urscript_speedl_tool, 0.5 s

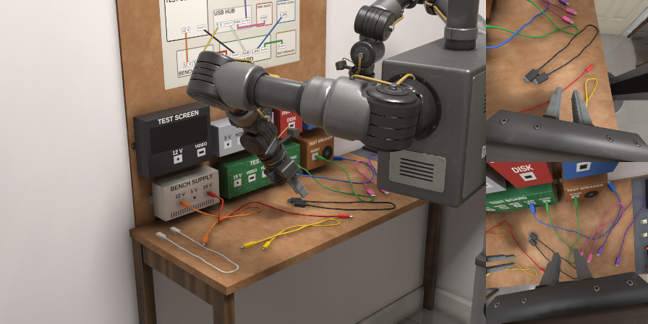R 279 565 1839, -18 97 18, 69 0 72, 26. L 132 701 1678, 52 82 25, 44 0 -90, 20. Base. Camera 780, -1 35 94, 100 2 0

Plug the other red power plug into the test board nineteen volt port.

speedl(in_tool([0.000, 0.000, 0.000, 0.00, 0.00, 0.00]), a=5) # right
rq_move(195) # right
speedl(in_tool([0.084, 0.052, 0.081, -0.59, 0.00, 0.84]), a=5) # left
rq_move(209) # left
set_base([0.000, 0.000, 0.000])
